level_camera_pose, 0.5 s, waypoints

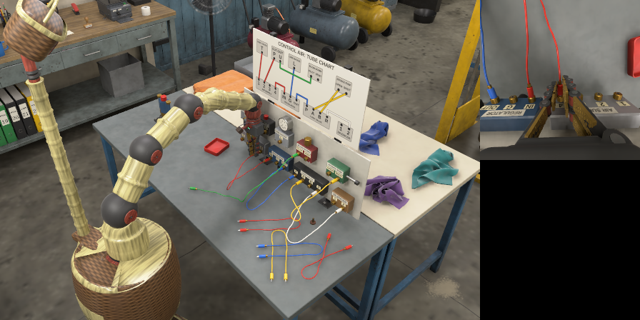R 49 1297 1729, 4 100 2, -63 1 78, 11. Base. Camera 1394, -1 61 79, 100 2 0
R512824682504600502437501578011 B500500500

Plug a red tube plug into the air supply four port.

R513824683507600504437501578000 B500499500
